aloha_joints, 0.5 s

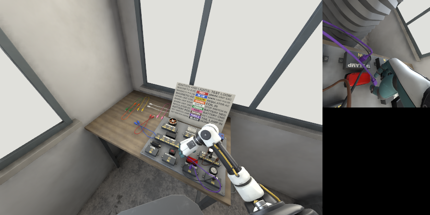R joints -1 35 119 74 -95 -81, 351 -241 36, 21 4 -98, -22 98 0, 12, tips 15 28 124, 15 66 125, 6 44 74, -10 41 66, -22 39 59. Torso joints 372. Base. Camera 86 -25 667, 74 -20 -64, -25 -97 0
[-0.011, 0.615, 2.078, 1.291, -1.654, -1.407, 0.13, 0.015, 0.028, 0.124, 0.015, 0.066, 0.125, 0.006, 0.044, 0.074, -0.010, 0.041, 0.066, -0.022, 0.039, 0.059, 0.372, 0.000, 0.000, 0.000]

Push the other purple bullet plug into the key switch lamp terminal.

[-0.011, 0.616, 2.079, 1.292, -1.654, -1.407, 0.04, 0.015, 0.033, 0.124, 0.015, 0.060, 0.125, 0.006, 0.043, 0.074, -0.010, 0.041, 0.066, -0.021, 0.039, 0.059, 0.372, 0.000, 0.000, 0.000]
